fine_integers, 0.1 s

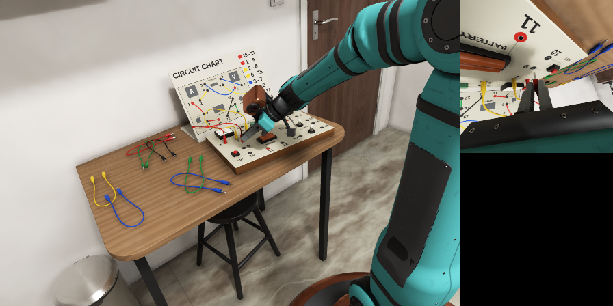R 590 185 840, 31 70 -64, -91 41 0, 10. Base. Camera -236 316 1298, 85 -7 -52, -17 -97 -15
58982,18514,84032,-12755,19667,5950,1009,0,0,0

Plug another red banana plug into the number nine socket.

58986,18587,84018,-12751,19667,5956,8,1,0,1
